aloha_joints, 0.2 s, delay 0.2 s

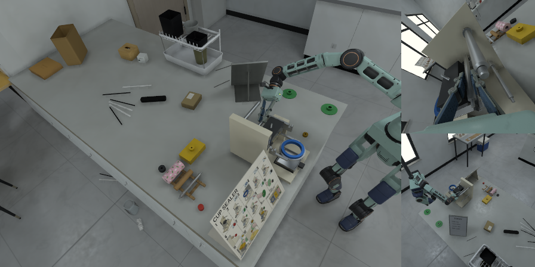R joints 76 68 32 62 39 73 90, 545 -397 220, 72 58 -38, 43 -80 -42, 17. Torso joints 370. Base. Camera 1095 328 1243, -16 -60 -78, -91 39 -11
[1.329, 1.186, 0.552, 1.075, 0.684, 1.268, 1.570, 0.12, 0.370, 0.000, 0.000, 0.000]

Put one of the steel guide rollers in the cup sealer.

[1.328, 1.228, 0.549, 1.064, 0.686, 1.261, 1.538, 0.00, 0.370, 0.000, 0.000, 0.000]
